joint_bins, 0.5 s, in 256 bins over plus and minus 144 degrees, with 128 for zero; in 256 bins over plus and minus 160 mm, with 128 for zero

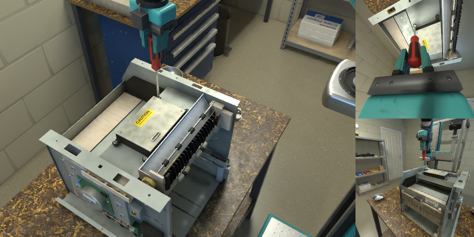R joints -29 33 82 0 65 127, 685 148 493, 0 0 -100, -99 15 0, 27. Torso joints 904. Camera 278 664 941, 38 -57 -73, -83 -55 0

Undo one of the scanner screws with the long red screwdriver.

128 128 128 128 129 78 46 128
